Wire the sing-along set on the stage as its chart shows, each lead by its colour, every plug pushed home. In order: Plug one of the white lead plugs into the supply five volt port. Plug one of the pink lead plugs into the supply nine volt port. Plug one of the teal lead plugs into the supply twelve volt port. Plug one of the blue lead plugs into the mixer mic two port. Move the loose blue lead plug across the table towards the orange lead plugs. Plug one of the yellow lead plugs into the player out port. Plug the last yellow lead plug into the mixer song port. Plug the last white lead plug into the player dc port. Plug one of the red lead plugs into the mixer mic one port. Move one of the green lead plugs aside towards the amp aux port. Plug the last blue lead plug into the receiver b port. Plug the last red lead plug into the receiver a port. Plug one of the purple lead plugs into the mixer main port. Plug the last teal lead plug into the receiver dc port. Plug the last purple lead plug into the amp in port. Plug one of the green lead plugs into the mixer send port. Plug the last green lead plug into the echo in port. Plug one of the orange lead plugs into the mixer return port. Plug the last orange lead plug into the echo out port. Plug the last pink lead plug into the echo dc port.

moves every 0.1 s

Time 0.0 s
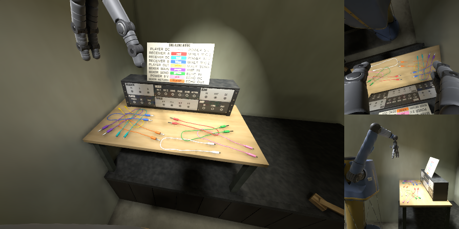C536 R462514332500600500412500548152t500408677i515590678m485590678e559432267 E528536

R502500500
hold
hold
R502501501
hold
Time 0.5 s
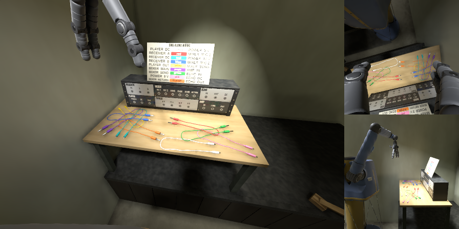C536 R462514332501600500412500548152t500408677i515590678m485590678e559432267 E528536

hold
hold
hold
hold
hold
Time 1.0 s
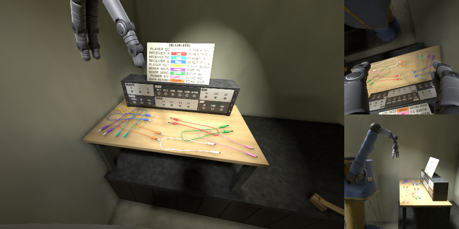C536 R462514332501600500412500548152t500408677i515590678m485590678e559432267 E528536

hold
hold
hold
Re495497504
hold
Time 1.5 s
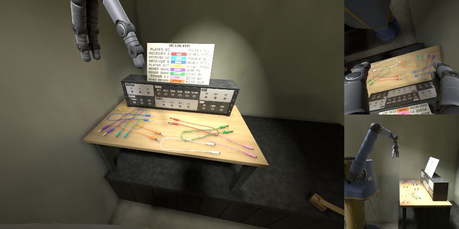C536 R462515332501600500412500548152t500408677i515590678m485590678e560433267 E528536

R502501501e497495507
Re497496508
Re497494508
Re497494508
Re497493509
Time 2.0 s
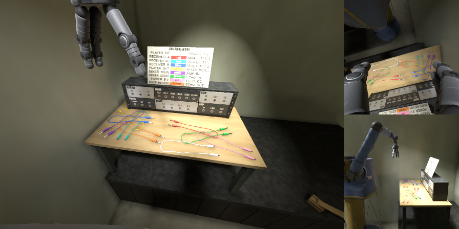C536 R462520332501600500412500548152t500408677i515590678m485590678e562435271 E528536

Re498493510
Re498492510
Re498491511
R502501500e498491512
Re498491512
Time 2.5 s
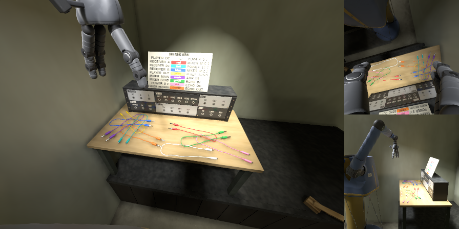C536 R462528332501600500412500548152t500408677i515590678m485590678e565438276 E528536

R502501501e498490512
Re498489513
Re497489514
Re497488514
Re497488514
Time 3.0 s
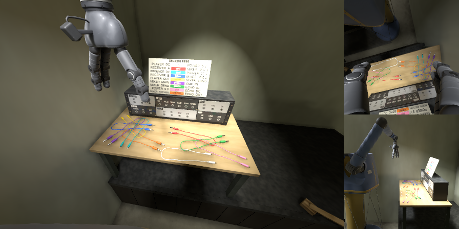C536 R463538332501600500412501548152t500408677i515590678m485590678e567443283 E528536

Re497488514
Re496488514
Re496488513
Re495488513
Re495489513
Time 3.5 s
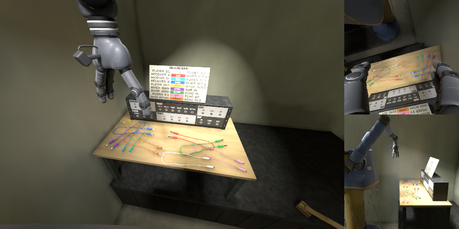C536 R463549332501600500412501548152t500408677i515590678m485590678e569447290 E528536

Re494489513
Re494489512
Re493489512
Re493489512
R502501501e493489512
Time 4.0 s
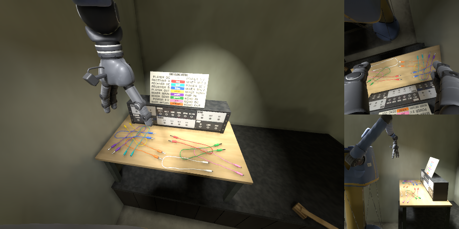C536 R463559332501600500412500548152t500408677i515590678m485590678e570452296 E528536

Re493489512
Re492488512
Re492488512
Re492489512
Re492489511
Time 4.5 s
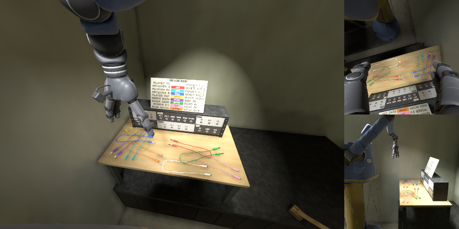C536 R463572332500600500412500548152t500408677i515590678m485590678e570458301 E528536

Re491489511
Re491489511
Re491489511
Re491489511
Re490489511
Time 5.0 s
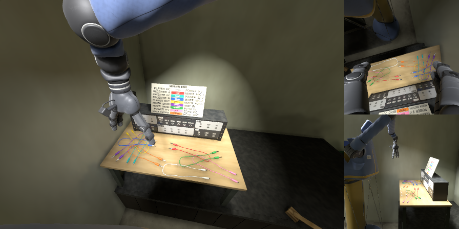C536 R463582331500600500412500548152t500408677i515590678m485590678e569463307 E528536

Re490489511
Re490489511
Re489490511
Re489490510
R502499501e489490510
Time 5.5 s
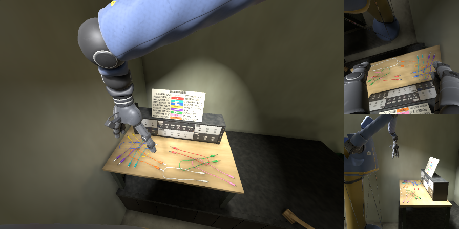C536 R463594331501600500412500548152t500408677i515590678m485590678e567468312 E528536

Re490490509
Re489492508
Re489493507
Re490494507
Re490494507
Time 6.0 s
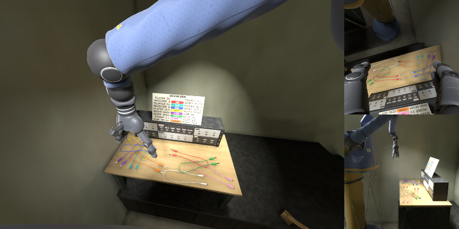C536 R463603331501600500412500548152t500408677i515590678m485590678e566474316 E528536

Re490495506
Re490495505
Re490496504
R502499501e491496504
Re491497504
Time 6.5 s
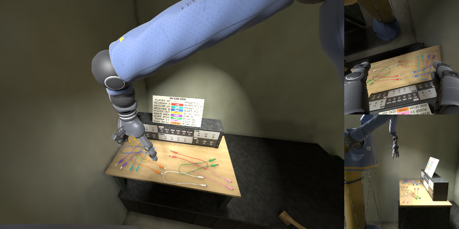C536 R463608331500600500412500548152t500408677i515590678m485590678e565477318 E528536

hold
Re491499502
hold
hold
hold
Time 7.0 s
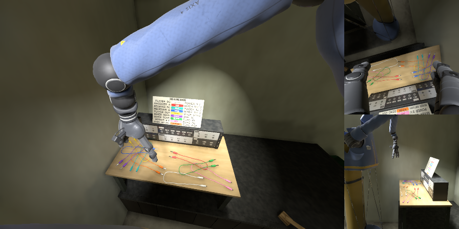C536 R463610331500600500412500548152t500408677i515590678m485590678e565477319 E528536

hold
hold
R503500501 B500500501
R504500501500501500500 B500500502
R505500501 B500500503
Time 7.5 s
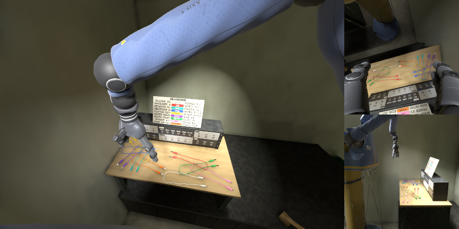C536 R464610332501600500413500548152t500408677i515590678m485590678e566477318 E528536

R506500502500501500500 B500500505
R507500502 B500500506
R507500502500501500500 B500500507
R508500503500502500500 B500500508
R510500503500502500500 B500500510
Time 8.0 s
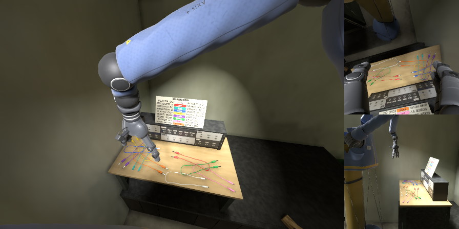C536 R466609332501600500413500550152t500408677i515590678m485590678e568477318 E528536

R511500503500502500500 B500500511
R512501503500503500500 B500500512
R513501503500503500500 B500500513
R514500503500503500500 B500500515
R514500503500503500500 B500500515
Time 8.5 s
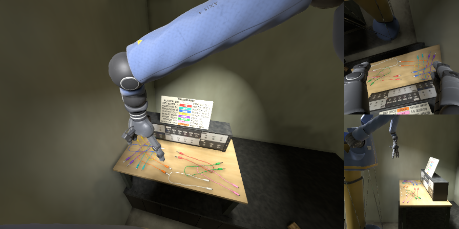C536 R472609334501600500416500554152t500408677i515590678m485590678e573478318 E528536

R515500503500503500500e504498500 B500500516
R516500503500503500500e505498499 B500500517
R517500504500504500500e506499499 B500500519
R517501503499504500500e507500499 B500500519
R518500503500504500500 B500500520
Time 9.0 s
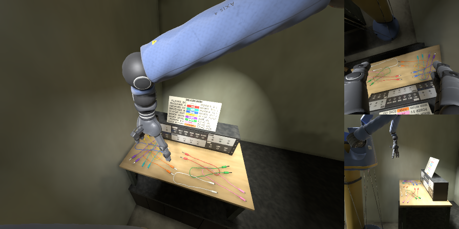C536 R480610335500600500420500560152t500408677i515590678m485590678e581478316 E528536

R519501503500504500500 B500500520
R520501503500504500500 B500500521
R520500502500504500500 B500500522
R521500501500505500500 B500500524
R521500500500505500500 B501500524
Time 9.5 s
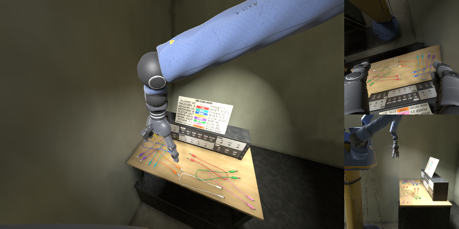C536 R490610335500600500425500566152t500408677i515590678m485590678e590478313 E528536

R522500500500505500500 B501500524
R523500499500505500500e509499497 B501500524
R523500497500505500500 B500500525
R522499495500505500500 B500500525
R521499495500505500500 B500500525
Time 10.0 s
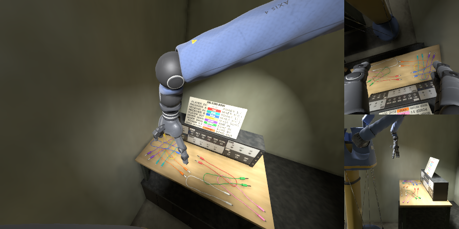C536 R501610334500600500432500573152t500408677i515590678m485590678e602478307 E528536

R522499496500505500500 B499500525
R522500497500505500500 B499500526
R522501496500505499500e505500498 B500500526
R521501496500505499500e504499497 B500500525
R521500497500505500500e506501497 B500500525
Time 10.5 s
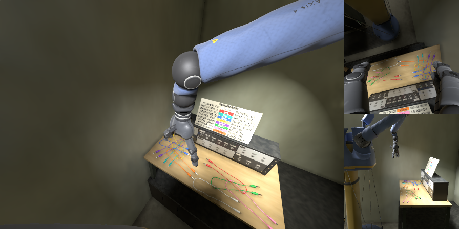C536 R512610333500600500439500579152t500408677i515590678m485590678e611478303 E528536

R522500496500505500500e508502497 B500500526
R522500495500505500500 B500500526
R522501494500505500500 B500500525
R521500494500505500500 B500500525
R520500494500505500500 B500500524
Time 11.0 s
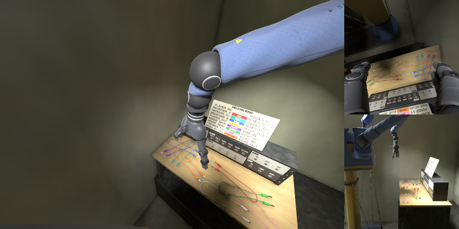C536 R522610331500600500446500584152t500408677i515590678m485590678e621479298 E528536

R519501494500504499500 B500500524
R520501494500504499500e503499497 B500500524
R519501494500505500500e504499496 B500500523
R519500493500505500500 B500500522
R518500492500504500500 B500500522
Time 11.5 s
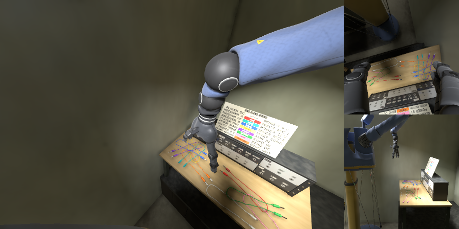C536 R533610329500600500454500589152t500408677i515590678m485590678e630479291 E528536

R517500493500504500500 B500500521
R516500493500504500500 B500500520
R516500493500504500500 B500500519
R515501493500504500500 B500500518
R514501493500503500500 B500500518
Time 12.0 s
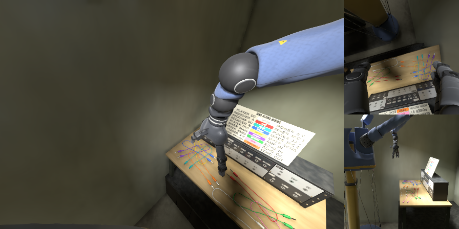C536 R541610326500600500460500592152t500408677i515590678m485590678e638481286 E528536

R513501493500503499500 B500500517
R512500493500503499500e498497500 B500500515
R512500494500503500500e499497499 B500500514
R511500494500503500500 B500500513
R510501494 B500500513
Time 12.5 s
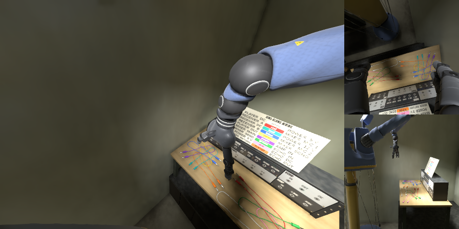C536 R547610323500600500465500594152t500408677i515590678m485590678e642481282 E528536

R509501494500502500500 B500500512
R508500495500502500500 B500500510
R507500495500502500500 B500500509
R506501495 B500500508
R506501496500501500500 B500500506
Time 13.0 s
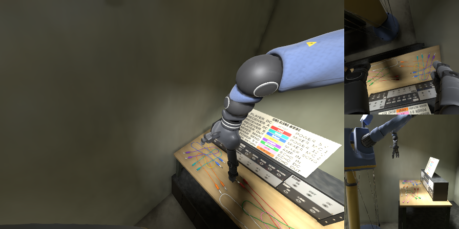C536 R550610322500600500468500595152t500408677i515590678m485590678e645482279 E528536

R505500497500501500500 B500500505
R504500497500501500500 B500500504
hold
R502501497 B500500501
hold
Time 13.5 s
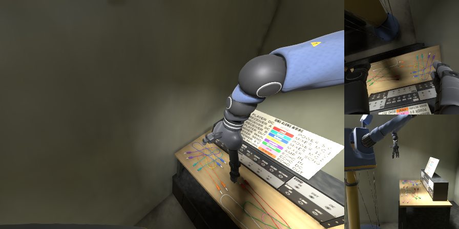C536 R552610321500600500469500595152t500408677i515590678m485590678e647482278 E528536

hold
hold
E490503
E466512
E432525
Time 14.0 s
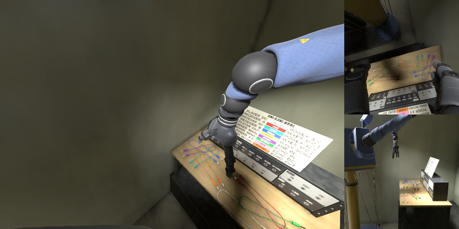C537 R548610323500600500465501594152t500408677i515590678m485590678e644482284 E526537

E400537
E378544
E371547
E381543
E407533
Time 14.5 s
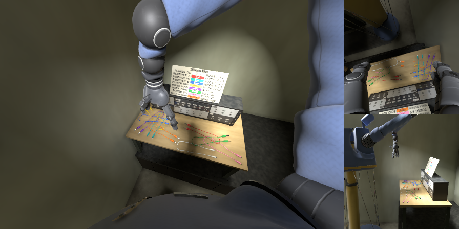C549 R487605335500600500419501559152t500408677i515590678m485590678e589477356 E492549

E444520
hold
hold
hold
hold
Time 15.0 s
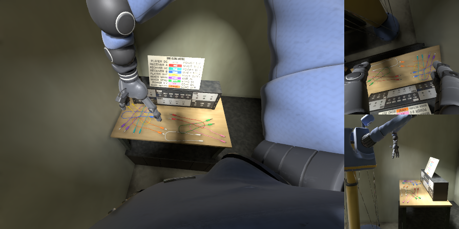C553 R467604332500600500409501542152t500408677i515590678m485590678e563476372 E481553

hold
hold
R506505506502499499500t500505500i500495500m500495500
R511510513505497498500t500512500i500488500m500488500
R514514520507496498500t500511500i500489500m500489500
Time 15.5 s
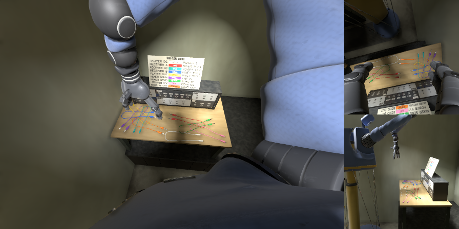C553 R469607335502600504408501539141t500417677i515581679m485581679e562476372 E481553

R516516522507496497500t500510499i500490499m500490499
R517517523508496497500t500507499i500490499m500490499
R516517524509496497500t500506500i500489500m500489500e481499500
R516516524509496497500t500506500i500488500m500488500e481499500
R517516523509496497500t500507500i500488500m500488500e482502502
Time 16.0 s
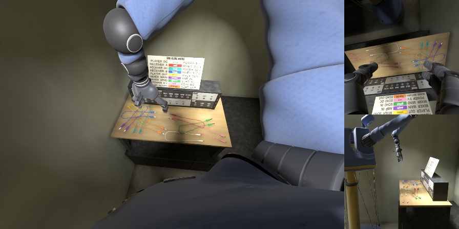C553 R476614347507598517406501533116t500427677i515566678m485566678e560477373 E481553

R517517523509496498500t500508500i500488500m500488500e483504502
R517517523509496498500t500508500i500488500m500488500
R517517523509495498500t500508500i500488499m500488499
R516517523509495498500t500509500i500488494m500488494
R517517523509496498500t500509500i500488488m500488488
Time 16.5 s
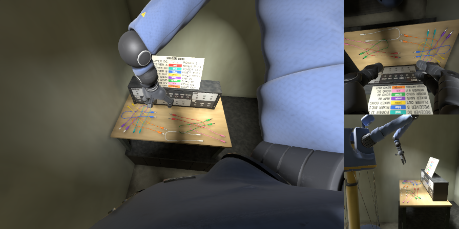C553 R485624362508594533403500524080t500442677i515544674m485544674e559481375 E481553

R517517524509496498500t500510500i500487484m500487484
R517517523509496498500t500510499i500489489m500489489e484509506
R517517523509496498500t500512491i500489494m500489494e484509506
R517517523509496498500t500512486i500490498m500490498e485511506
R517518524509496499500t500511484i500494499m500494499e487514507
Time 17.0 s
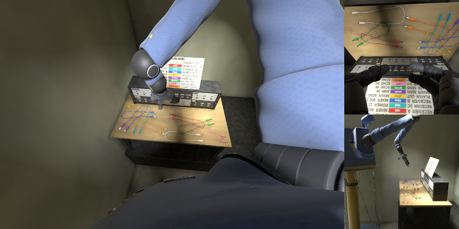C553 R494632375509587548401500517043t500461666i515526660m485526660e558487379 E481553

R517518523509496499500t500510490i500495500m500495500
R517517523509496499500t500508496i500496500m500496500
R517517523509495499500t500507499
R517517524509495499500t500505500
R518518524509496500500t500507500
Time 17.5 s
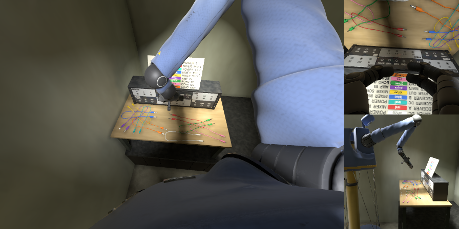C553 R502641388506579561400500509026t500472658i515522660m485522660e560497383 E481553

R518518524509496500500t500504499i500498499m500498499e493518507
R517517523509496500500t500508496i500493497m500493497
R515516521509496500500t500501500i500499500m500499500
R512513516506497500500t500506498i500496498m500496498
R508507510504498500500t500499503i500503502m500503502
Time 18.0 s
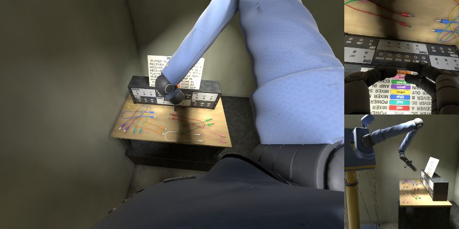C553 R508648399502571571400500503015t500480657i515517658m485517658e564506386 E481553

R505503504t500499502
hold
hold
Rt500499500i500501500m500501500
hold
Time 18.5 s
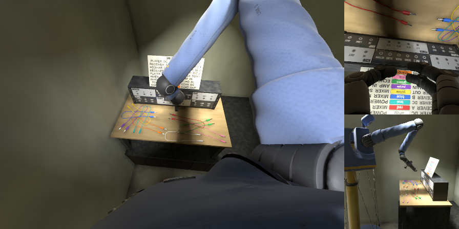C553 R509649400501570572400500502020t500478659i515520660m485520660e564507387 E481553

hold
R503501499
R503501499
hold
R502501500
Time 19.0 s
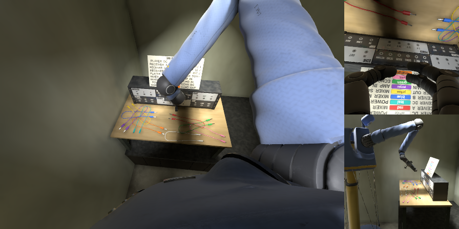C553 R509649399501570572400500502021t500478659i515521660m485521660e565507387 E481553

hold
hold
R510503498498503500500
R519507496495505501500
R527509494492508501500
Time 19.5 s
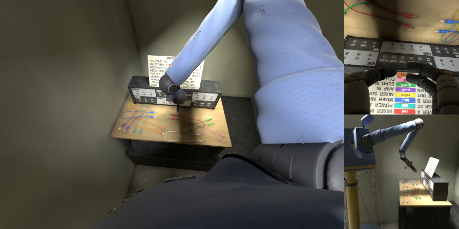C553 R513650399504572569400500506021t500478659i515521660m485521660e570508387 E481553

R530510494491509501500e524499497
R524509495492508501500
R516506496494505501500
R508503498
R503502500499501500500
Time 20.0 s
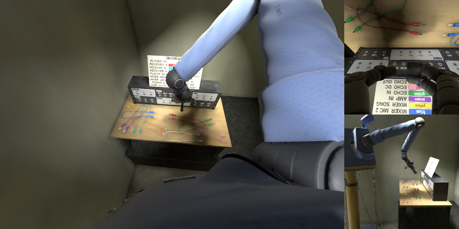C553 R523654396510580560401500517021t500478659i515521660m485521660e583508385 E481553

hold
hold
R499502499496499501500
R495504499490499502500e523509498
R489506499482499503500e540517496
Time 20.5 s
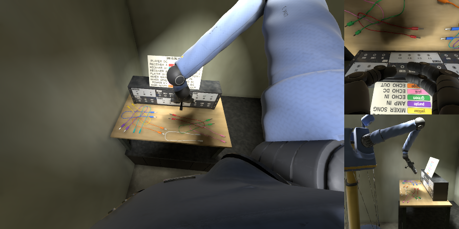C553 R521655396509585552401500517021t500478659i515521660m485521660e589510384 E481553

R484508500476498504500e548529495
R479508501472497505500e539535497
R478509501470497505500e521526500
R477509501471497505500e500516504
R478510500472497505500e488514507
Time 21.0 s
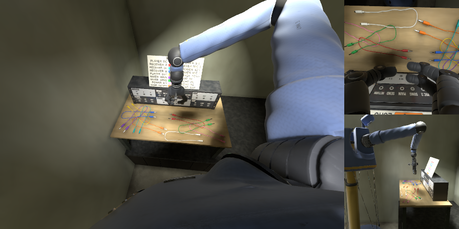C553 R509660395502600505401501512021t500478659i515521660m485521660e605523383 E481553

R482508500477497504500
R488506500482498503500
R493504499488499502500
R497502499494500501500
R500502499498500501500
